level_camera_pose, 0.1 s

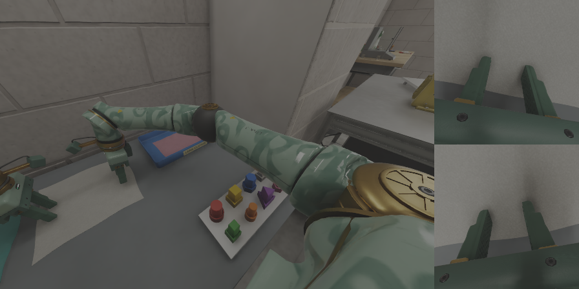R -331 400 318, -14 98 -13, -66 0 75, 38. L -471 402 197, 15 98 11, 65 -1 -76, 38. Base. Camera 417, 0 63 77, 100 0 0
R417600330486598487434500575038 L382601299515598511565499424038 B500500500

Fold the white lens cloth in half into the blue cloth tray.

R417601329 L382601299515598512565499424038
